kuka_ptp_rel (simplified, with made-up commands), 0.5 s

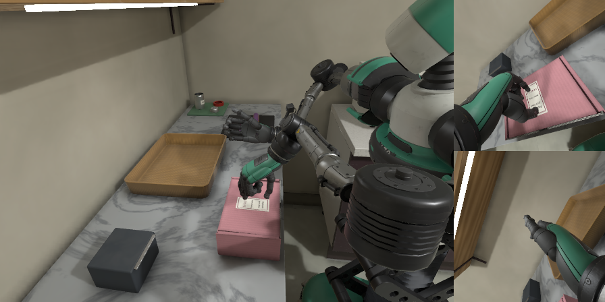R joints 90 87 -119 136 120 65 48, 482 -249 217, 73 61 30, 65 -76 -2, 0, tips 64 96 80, 23 80 105, 5 84 111, -13 78 105, -32 68 91. L joints 104 24 -97 117 58 -84 92, 436 -37 105, -4 2 -100, -99 10 5, 25, tips 15 -22 125, 15 -80 125, 6 -44 74, -10 -41 66, -21 -39 59. Torso joints 223. Base. Camera 523 535 564, -2 -88 -48, -100 5 -5

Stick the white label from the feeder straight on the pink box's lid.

R: PTP_REL {A1 -0.32, A2 -0.44, A3 -0.26, A4 -0.51, A5 -0.29, A6 0.31, A7 0.37}
L: PTP_REL {A1 -1.39, A2 -0.51, A3 -1.50, A4 -1.41, A5 -1.35, A6 1.55, A7 0.00}
L: GRIP(18.3)
L: SET_thumb({thumb_x 0.1, thumb_y -1.8, thumb_z 0.0})
L: SET_index({index_x 0.0, index_y 7.8, index_z -0.6})
L: SET_middle({middle_x 0.0, middle_y 0.0, middle_z 0.6})
L: SET_ring({ring_x 0.0, ring_y 0.0, ring_z 0.9})
L: SET_little({little_x 0.0, little_y 0.1, little_z 1.2})
SET_torso({t1 2.5})
